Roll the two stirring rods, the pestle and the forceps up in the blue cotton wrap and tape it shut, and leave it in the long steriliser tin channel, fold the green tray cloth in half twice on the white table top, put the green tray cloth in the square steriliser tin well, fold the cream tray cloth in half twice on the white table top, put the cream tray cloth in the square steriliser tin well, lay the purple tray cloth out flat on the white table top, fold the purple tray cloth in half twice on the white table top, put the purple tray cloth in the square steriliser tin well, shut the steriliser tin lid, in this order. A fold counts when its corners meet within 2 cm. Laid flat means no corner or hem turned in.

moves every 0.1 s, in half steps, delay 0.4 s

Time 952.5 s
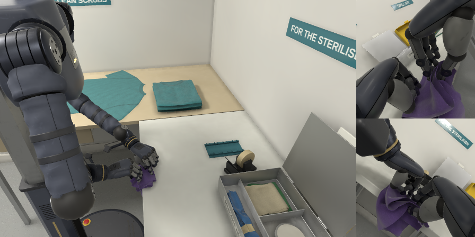C534 R455680421553582521576442530001t515534625i522551626m503550626r487547622l472549609e437612340 L468684428542584465436554554000t521455581i517452625m506456574r490460567l478461560e372621493

L502486502502500502500
R498498500 L504470500502500504500
R500494500500498500500 L507466507502500504500e600474634
R502492500500496500500 L504474518505500506500e609464623
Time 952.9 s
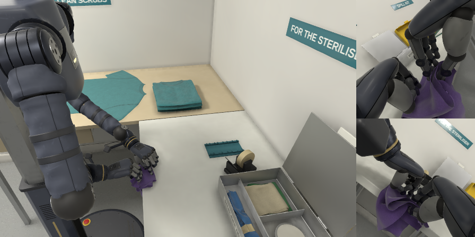C534 R455680420553582522576442530001t515534625i522551626m503550626r487547622l472549609e437612340 L468684428542584465436554554000t521455581i517452625m506456574r490460567l478461560e372621493

R506488501498494502500 L503480534505500510500e584460590
R510478501498488504500 L509478545505500510500e562458572
R514472499498484504500 L514476559507500507500e553452569
R516472498498482504500 L517476565507502509500e547448566
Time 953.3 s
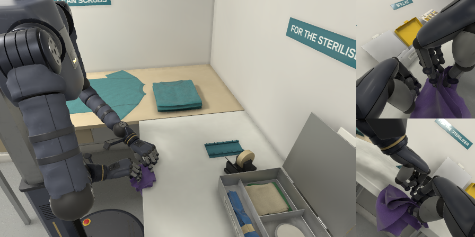C534 R454679420553582522576442531001t515534625i522551626m503550626r487547622l472549609e437612339 L468679428540585466435553555000t521455581i517452625m506456574r490460567l478461560e384619510

R518472502498480504500 L521478564507502509500e538450556
R522476504496480504500 L522486560505500506500e529458543
R522480502496480504500 L524494556505500506500e519466532
R522482500498478502500 L521498552e513472525
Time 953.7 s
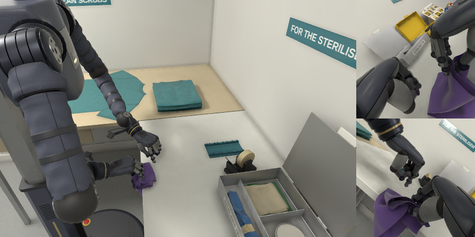C534 R457675421550583525574445538001t515534625i522551626m503550626r487547622l472549609e442608335 L470674438535589471432546557000t521455581i517452625m506456574r490460567l478461560e399609528

R522484500498478502500 L519502548502500504500e510476521
R522484504498478504500 L521504546502500504500
R524484504496480504500 L523502550502500504500
R524482504496480502500 L521502548502500504500
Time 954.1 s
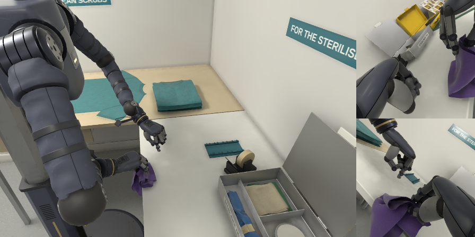C534 R461670421543585530569448550001t515534625i522551626m503550626r487547622l472549609e449601329 L475671452530592475429539559000t521455581i517452625m506456574r490460567l478461560e405600538

R522484504498480502500 L519502546
R522488504498482502500e527468491 L516502539502500502500
R524492502498484502500 L513502529
R522494502500488502500 L510502519
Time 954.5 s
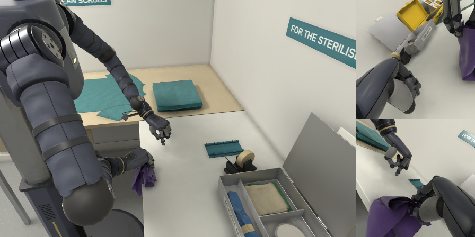C534 R466666422535587535561451562001t516534625i522551626m504550626r487547622l472549609e456594325 L480672463528593476428536560000t521455581i517452625m506456574r490460567l478461560e407595543

R520496502500492502500 L505502514
R520496502498492500500 L505504512
R520498502498492500500 L505504512
R521498504500492500500 L505502510
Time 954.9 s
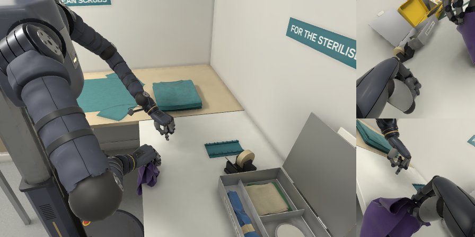C534 R471664423529588538553453571001t516534625i522551626m504550626r487547622l472549609e461587323 L484672471526594478428535560000t521455581i517452625m506456574r490460567l478461560e408592545

R518498502500492500500 L505502510
R518498502498494500500 L505502510
R514498503498494500500 L503502508
R506498501 L500500504
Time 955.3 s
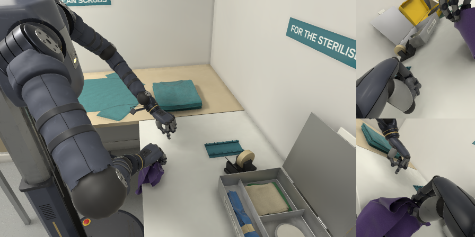C534 R475663423526589539549454574001t516534625i522551626m504550626r487547622l472549609e463584322 L485673474526594478428535560000t521455581i517452625m506456574r490460567l478461560e407592545

hold
hold
L500500500
hold
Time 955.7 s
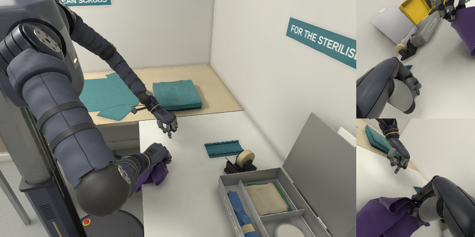C534 R479663424523589539544454577001t516534625i522551626m504550626r487547622l472549609e465583322 L486673476526594478428534560000t521455581i517452625m506456574r490460567l478461560e407592545

R500500500
hold
R498500500
R494502499502504500500
R490504499502508500500
R488504499500508500500
R486504499500508500500
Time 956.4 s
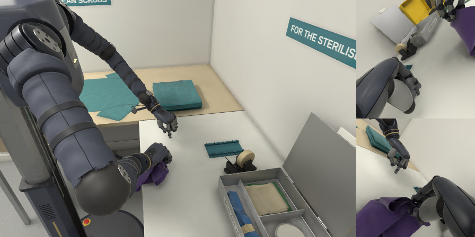C534 R479663424523589539544454577001t516534625i522551626m504550626r487547622l472549609e465582322 L486673476526594478428534560000t521455581i517452625m506456574r490460567l478461560e407592545

R488504499502508500500
R488504499502508500500
R488504499500508498500
R488504499500508498500e499510506
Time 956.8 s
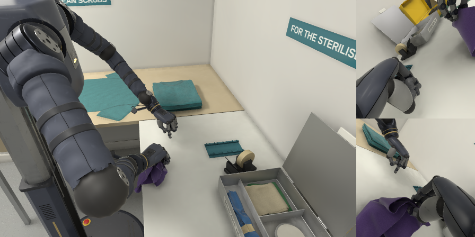C534 R477663423525589539548454575001t516534625i522551626m504550626r487547622l472549609e464584323 L486673476526594478428534560000t521455581i517452625m506456574r490460567l478461560e407592545

R488504499500508500500
R490504499502508500500
R488506499502508500500
R488506501500508498500
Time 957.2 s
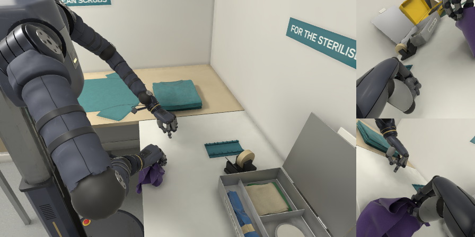C534 R475664423528588538552453571001t516534625i522551626m504550626r487547622l472549609e462586323 L486673476526594478428534560000t521455581i517452625m506456574r490460567l478461560e407592545

R488506499500508498500
R490506499502508500500
R488506499502510500500
R488506499500510498500
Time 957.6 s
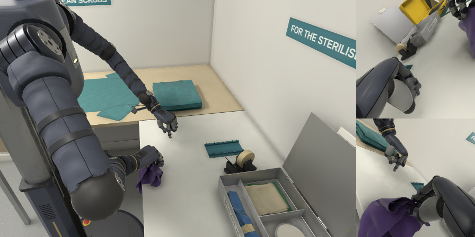C534 R472665423530588537556452568001t516534625i522551626m504550626r487547622l472549609e460589324 L486673476526594478428534560000t521455581i517452625m506456574r490460567l478461560e407592545

R488506499500508498500
R490506499502508500500
R490506501502508500500
R488506501502508498500
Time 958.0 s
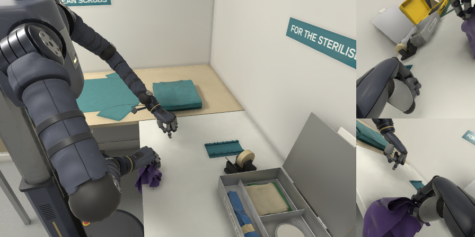C534 R470666423533587535560451563001t516534625i522551626m504550626r487547622l472549609e458592326 L486673476526594478428534560000t521455581i517452625m506456574r490460567l478461560e407592545

R488506499500510498500
R488508499500510500500
R490508501502508498500
R490508499502508498500
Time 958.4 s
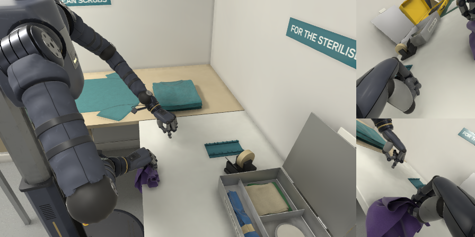C534 R467668423536587534564450559001t516534625i522551626m504550626r487547622l472549609e456595327 L486673476526594478428534560000t521455581i517452625m506456574r490460567l478461560e407592545

R490508499502508498500
R490508499502508498500
R490508499500508498500
R490508501500508498500
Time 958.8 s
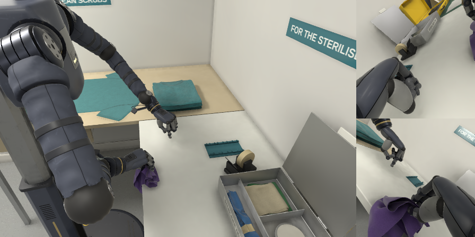C534 R465669423540586532567449554001t515534625i522551626m504550626r487547622l472549609e453599329 L486673476526594478428534560000t521455581i517452625m506456574r490460567l478461560e407592545

R490508501502508498500
R490508499502510498500e493514513
R490508499502510500500e491514515
R490510501502508500500
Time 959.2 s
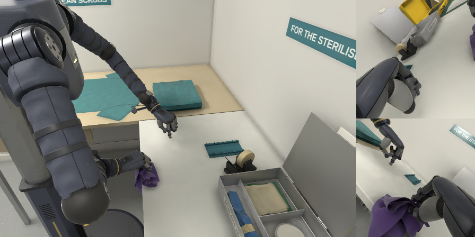C534 R463671422543585530569448550001t515534625i522551626m504550626r487547622l472549609e450602331 L486673476526594478428534560000t521455581i517452625m506456574r490460567l478461560e407592545

R490510499500508498500
R490508501500508498500
R492508501502506498500
R492510501502506498500
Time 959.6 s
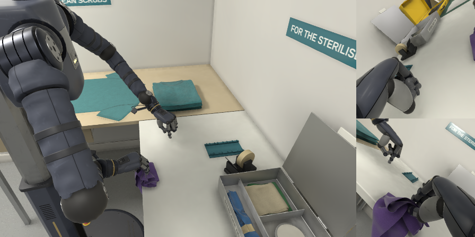C534 R461673423546584528572446544001t515534625i522551626m504550626r487547622l472549609e447605333 L486673476526594478428534560000t521455581i517452625m506456574r490460567l478461560e407592545

R492510501500506498500
R492510499500506498500
R492510499502508498500
R492510501502508500500
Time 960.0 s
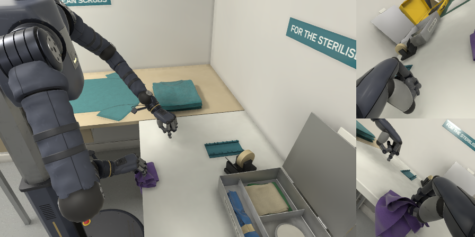C534 R459675422548583526573445539001t515534625i522551626m504550626r487547622l472549609e444608336 L486673476526594478428534560000t521455581i517452625m506456574r490460567l478461560e407592545

R492510501500506500500
R492510501500506498500
R494508501500506498500
R496506498500504498500
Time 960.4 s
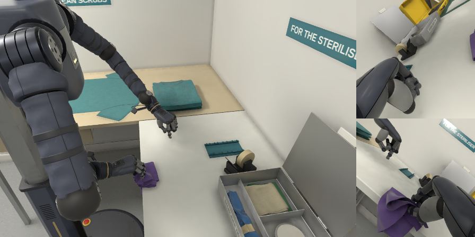C534 R457677422551582524575443535001t515534625i522551626m503550626r487547622l472549609e441610338 L486673476526594478428534560000t521455581i517452625m506456574r490460567l478461560e407592545

R496504500
R498502500
hold
hold
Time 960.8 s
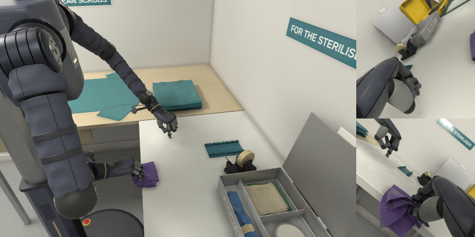C534 R456679422553582522576443531001t515534625i522551626m503550626r487547622l472549609e438612341 L486673476526594478428534560000t521455581i517452625m506456574r490460567l478461560e407592545

R504492500500496502500 L503500510500498500500
R508484499500492502500 L506500519500496500500
R512478499500490502500 L506500523500494500500
R514476499498488502500 L509500525500494500500
R514476499498488502500 L509500527500494500500
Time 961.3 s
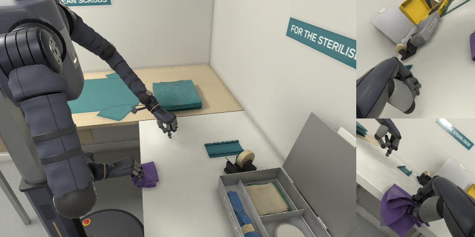C534 R455680422554582522576442531001t515534625i522551626m503550626r487547622l472549609e438613341 L486673476526594478428534560000t521455581i517452625m506456574r490460567l478461560e407592545

R514478499498488502500 L509500525500494500500
R514482501498488502500 L506502521500494500500
R514484501498488502500 L506500517500494500500
R514486501500488502500e529478487 L504500516
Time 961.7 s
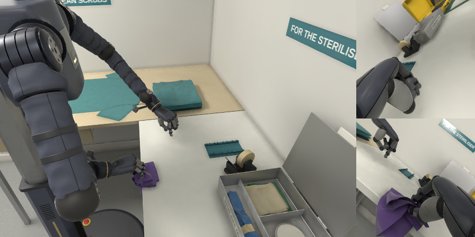C534 R458676422550583525574444537001t515534625i522551626m503550626r487547622l472549609e442609337 L488673481527594479426534557000t521455581i517452625m506456574r490460567l478461560e405592546

R514488501500488502500 L504500516502496500500
R516490500498488502500 L506500516502496500500
R514490501498488502500 L505500514500496500500
R514488501498486502500 L505500514500496500500
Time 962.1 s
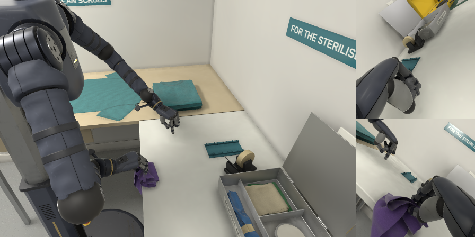C534 R461671422546584528571446544001t515534625i522551626m504550626r487547622l472549609e447605332 L489673486528594480423534554000t521455581i517452625m506456574r490460567l478461560e404592546

R516488500498488502500 L503500512500496500500
R514488501498488502500 L503500514500496500500
R514488501498488502500 L503500514500496500500
R516488502498488502500 L505500514
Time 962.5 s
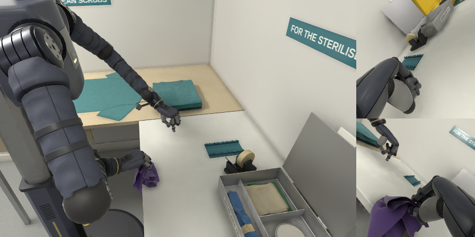C534 R464669423542585532568447551001t515534625i522551626m504550626r487547622l472549609e452600330 L491674489529594481422534552000t521455581i517452625m506456574r490460567l478461560e403592546

R514490501498488502500 L503500514500496500500
R514490501498488502500 L503500514
R514488501498488502500 L503500514500496500500
R516490502498490502500 L506500516500496500500
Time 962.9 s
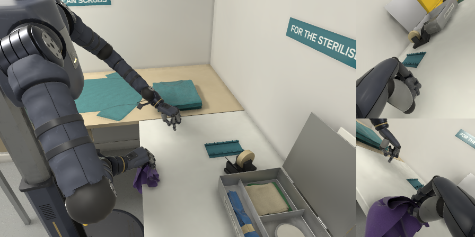C534 R467666423538586534563449558001t516534625i522551626m504550626r487547622l472549609e456595327 L491674492529594482420534550000t521455581i517452625m506456574r490460567l478461560e402592547

R518494500498490502500 L506500516500496500500
R518494502500490502500 L506500516500496500500
R516494502500492500500 L503500514500496500500
R516494502498492500500 L503500514500496500500
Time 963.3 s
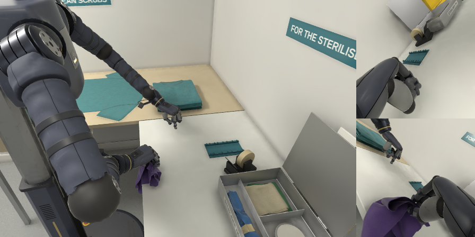C534 R470664423533587536558451565001t516534625i522551626m504550626r487547622l472549609e459591325 L492674495529594483419534547000t521455581i517452625m506456574r490460567l478461560e402592547

R518494502498492502500 L504500516500496500500
R518494502498492502500 L506500516500496500500
R520494502498492500500 L506500516500496500500
R522496504498494500500e516488502 L503500512
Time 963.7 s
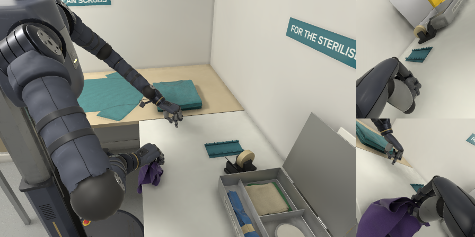C534 R473663424529588538554452569001t516534625i522551626m504550626r487547622l472549609e461587323 L494674499530594484417534545000t521455581i517452625m506456574r490460567l478461560e401592547

R522500504500496500500e515490505 L503500512500498500500
R521500504500496500500 L503500512500496500500
R519500504500496500500 L503500510
R519500504 L503500508500498500500
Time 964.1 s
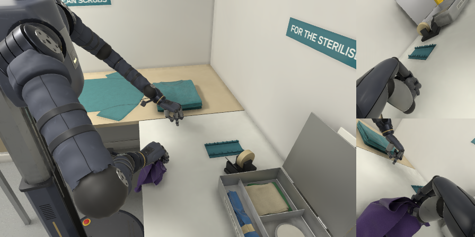C534 R478662424526589538550454573001t516534625i522551626m504550626r487547622l472549609e463584323 L495674502530594485416534542000t521455581i517452625m506456574r490460567l478461560e401592547

R519500504500498500500 L503500508
L501500506500498500500
R504500500 L500500502
hold
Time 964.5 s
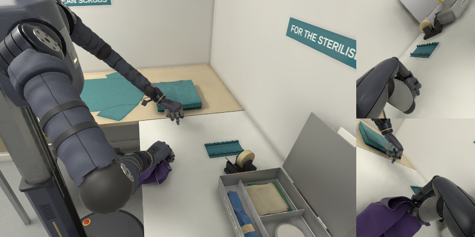C534 R482662425525589538548454575001t516534625i522551626m504550626r487547622l472549609e466583324 L496674505530594485415534541000t521455581i517452625m506456574r490460567l478461560e401592547

hold
hold
hold
hold
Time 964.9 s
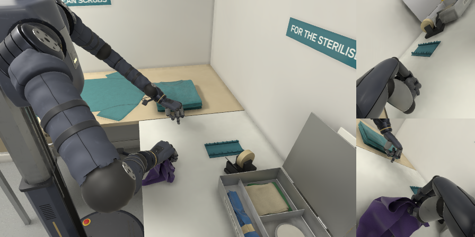C534 R485662426524589539547454575001t516534625i522551626m504550626r487547622l472549609e467582324 L496674506531594485415534540000t521455581i517452625m506456574r490460567l478461560e401592547

hold
hold
R492500501500504500500
R486500499500506500500
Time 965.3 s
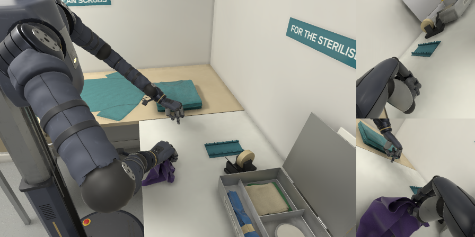C534 R485662425525589539547454575001t516534625i522551626m504550626r487547622l472549609e467582324 L496674506531594485415534540000t521455581i517452625m506456574r490460567l478461560e401592547

R484502502500508500500
R484502502500510500500
R482502500500510500500
R482502500500510500500
R482502500500510500500
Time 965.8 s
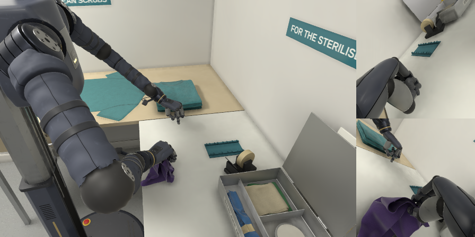C534 R483662425525589538549454574001t516534625i522551626m504550626r487547622l472549609e466583324 L496674506531594485415534540000t521455581i517452625m506456574r490460567l478461560e401592547

R482502500500510500500
R482502500502510500500
R482504500502510498500e495514509
R482506500502510498500
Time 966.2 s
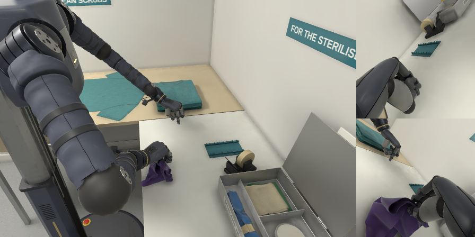C534 R480662425528589536555454570001t516534625i522551626m504550626r487547622l472549609e464586325 L496674506531594485415534540000t521455581i517452625m506456574r490460567l478461560e401592547

R484504500502510498500
R482506500500510498500
R482506500500510498500
R484506498502510500500
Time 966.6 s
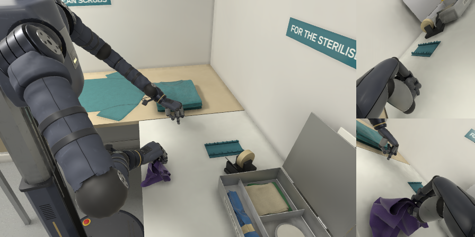C534 R476663425531589534560454565001t516534625i522551626m504550626r487547622l472549609e462589326 L496674506531594485415534540000t521455581i517452625m506456574r490460567l478461560e401592547

R484506498502510500500
R484506500502510498500
R486506499502508498500
R488508499500508498500
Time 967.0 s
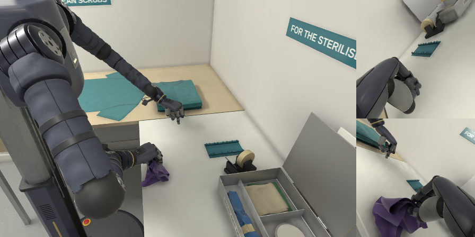C534 R472664425535588532564452560001t516534625i522551626m504550626r487547622l472549609e460593328 L496674506531594485415534540000t521455581i517452625m506456574r490460567l478461560e401592547

R488510499500508498500
R488510499502508500500
R490508499502508500500
R490508499500508498500
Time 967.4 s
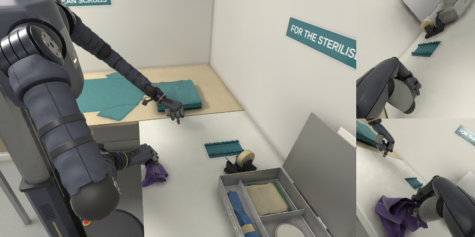C534 R469666425538587531567451555001t515534625i522551626m504550626r487547622l472549609e456597329 L496674506531594485415534540000t521455581i517452625m506456574r490460567l478461560e401592547

R488510499500508498500
R490508499502508498500
R490508499502510498500
R490508499500508500500
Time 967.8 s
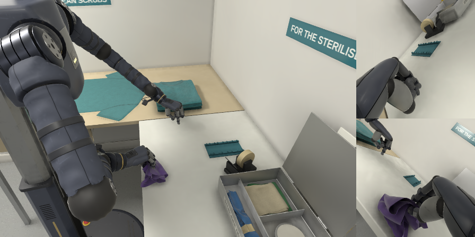C534 R467668425541586529570450550001t515534625i522551626m504550626r487547622l472549609e453600331 L496674506531594485415534540000t521455581i517452625m506456574r490460567l478461560e401592547

R492508499500506500500
hold
R498500500
hold
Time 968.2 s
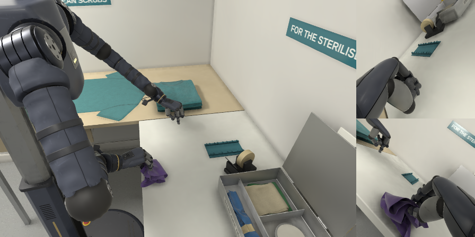C534 R464670424544586527573448545001t515534625i522551626m504550626r487547622l472549609e450603333 L496674506531594485415534540000t521455581i517452625m506456574r490460567l478461560e401592547

hold
hold
R506486499
R512472499498500502500e519486490
R516464498496498504500
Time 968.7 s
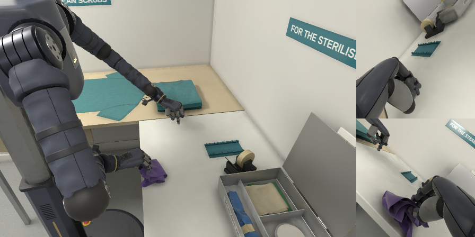C534 R463670424545586526574448543001t515534625i522551626m504550626r487547622l472549609e449605334 L496674506531594485415534540000t521455581i517452625m506456574r490460567l478461560e401592547

R516460498497496506500
R516458496
R514458497498498504500
R508458495496498504500
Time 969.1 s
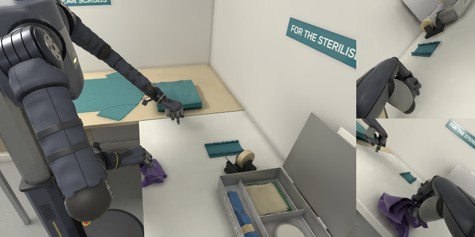C534 R465667424544586525574450544001t515534625i522551626m504550626r487547622l472549609e450603333 L496674506531594485415534540000t521455581i517452625m506456574r490460567l478461560e401592547

R501456494496498504500
R495456492e509480485
R491458491500500502500e507482487
R489458491498500502500
